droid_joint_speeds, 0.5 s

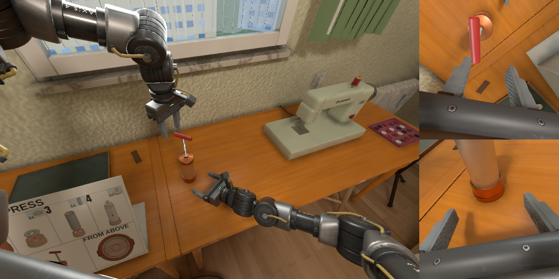R joints 44 16 -92 87 6 -17 -131, 521 118 802, 45 81 -37, 88 -48 0, 95. L joints 124 25 -124 104 -65 24 -129, 544 224 1073, 0 1 -100, -92 40 0, 50. Torso joints 761. Base. Camera 150 15 1460, 69 14 -71, 19 -98 0

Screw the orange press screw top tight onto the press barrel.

[0.04, 0.09, 0.02, 0.19, -0.04, -0.10, 0.03, 0.14, 0.08, 0.24, -0.06, 0.20, -0.05, -0.06, -0.08, 0.55, 0.000, 0.000, 0.000, 0.002]
